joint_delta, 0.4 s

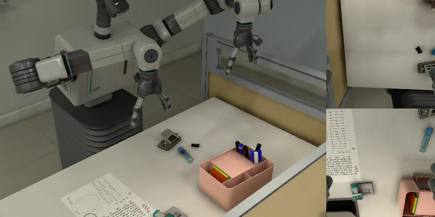R joints 136 37 -94 106 116 -97 -21, 583 -128 1034, 0 0 -100, 0 100 0, 126, tips 0 -75 146, 12 74 147, -12 74 147. L joints 155 51 -124 82 -63 100 -66, 595 326 1080, 0 0 -100, 0 -100 0, 126, tips 0 75 145, 12 -74 147, -12 -74 147. Torso joints 129. Camera 1560 -888 1797, -66 55 -51, 65 76 -2

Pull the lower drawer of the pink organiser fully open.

R491486503494491514503500 L499499500499501501499500
